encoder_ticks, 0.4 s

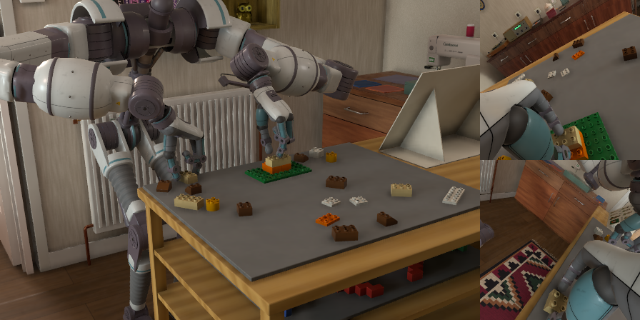R joints 121 66 -101 125 107 -51 -44, 534 -163 34, 1 0 -100, -6 100 0, 22, tips 21 28 153, 22 88 155, 9 54 92. L joints 96 39 -68 129 39 -104 82, 636 57 75, -1 0 -100, -99 -13 1, 8, tips 21 -39 153, 23 -80 154, 9 -55 93. Torso joints 348. Base. Camera 1788 -887 546, -77 55 -32, 59 81 -2
3423,2802,901,3476,3261,1471,1546,22,21,28,153,22,88,155,9,54,92,3140,2490,1273,3518,2486,867,2978,8,21,-39,153,23,-80,154,9,-55,93,348,0,0,2048

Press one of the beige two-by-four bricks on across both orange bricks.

3424,2802,901,3476,3261,1471,1546,23,22,28,153,22,88,155,9,54,93,3144,2489,1278,3520,2493,861,2977,7,21,-39,153,23,-78,155,9,-54,93,348,0,0,2048
